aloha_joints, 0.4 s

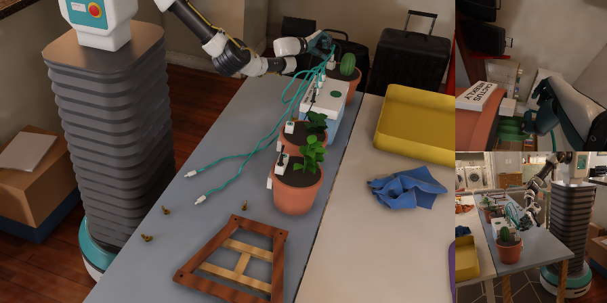R joints -2 46 61 -72 -22 61, 447 -662 989, 22 -91 -35, 96 15 24, 19, tips 19 22 107, 17 68 108, 6 44 75, -10 41 66, -22 39 59. Torso joints 451. Base. Camera -1251 -876 1844, 73 27 -63, 36 -93 2
[-0.030, 0.803, 1.070, -1.259, -0.380, 1.069, 0.19, 0.019, 0.022, 0.107, 0.017, 0.068, 0.108, 0.006, 0.044, 0.075, -0.010, 0.041, 0.066, -0.022, 0.039, 0.059, 0.451, 0.000, 0.000, 0.000]

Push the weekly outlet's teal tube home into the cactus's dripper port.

[-0.031, 0.804, 1.072, -1.259, -0.382, 1.068, 0.14, 0.018, 0.026, 0.106, 0.017, 0.068, 0.108, 0.006, 0.044, 0.075, -0.010, 0.041, 0.065, -0.021, 0.039, 0.059, 0.451, 0.000, 0.000, 0.000]
